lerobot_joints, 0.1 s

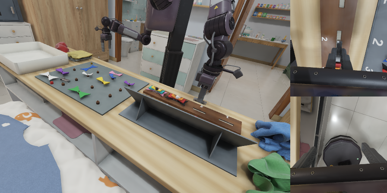R joints 5 0 -19 107 5 -111 29, 442 -110 835, 0 0 -100, -26 -96 0, 110. L joints 48 139 -125 95 -23 25 16, -109 636 860, 0 0 -100, 58 81 0, 11. Torso joints 728. Base. Camera 184 1130 1157, -9 -84 -53, -99 3 12
{"right_j1.pos": 5.1, "right_j2.pos": 0.0, "right_j3.pos": -18.7, "right_j4.pos": 106.5, "right_j5.pos": 4.7, "right_j6.pos": -111.5, "right_j7.pos": 29.5, "right_grip.pos": 100, "left_j1.pos": 47.9, "left_j2.pos": 139.0, "left_j3.pos": -124.9, "left_j4.pos": 95.2, "left_j5.pos": -23.1, "left_j6.pos": 25.4, "left_j7.pos": 16.2, "left_grip.pos": 10, "t1.pos": 728.2, "forward.pos": 0.0, "left.pos": 0.0, "turn_left.pos": 0.0}

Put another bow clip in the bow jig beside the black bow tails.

{"right_j1.pos": 5.2, "right_j2.pos": 0.0, "right_j3.pos": -18.6, "right_j4.pos": 106.5, "right_j5.pos": 4.7, "right_j6.pos": -111.5, "right_j7.pos": 29.4, "right_grip.pos": 100, "left_j1.pos": 48.5, "left_j2.pos": 138.4, "left_j3.pos": -126.1, "left_j4.pos": 92.9, "left_j5.pos": -22.9, "left_j6.pos": 26.9, "left_j7.pos": 15.6, "left_grip.pos": 1, "t1.pos": 728.2, "forward.pos": 0.0, "left.pos": -0.3, "turn_left.pos": 0.0}
